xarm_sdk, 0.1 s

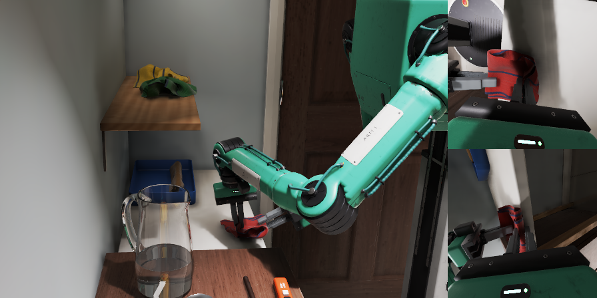R 387 -59 12, 88 0 -47, -47 0 -88, 12. L 460 -47 22, -14 -1 -99, 99 1 -14, 3. Base. Camera 639 1175 618, -10 -95 -30, -99 10 2
right.set_servo_cartesian([387.3, -59.3, 12.2, -117.9, -0.1, -89.9])
right.set_gripper_position(93)
left.set_servo_cartesian([460.1, -46.9, 22.4, -172.1, 0.4, 90.4])
left.set_gripper_position(25)
base.move(0.0, 0.0, 0.0)

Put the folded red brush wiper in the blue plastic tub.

right.set_servo_cartesian([387.2, -59.4, 12.0, -117.9, -0.2, -89.9])
right.set_gripper_position(69)
left.set_servo_cartesian([460.0, -47.1, 22.6, -172.1, 0.3, 90.4])
left.set_gripper_position(102)
base.move(0.0, -0.1, 0.0)
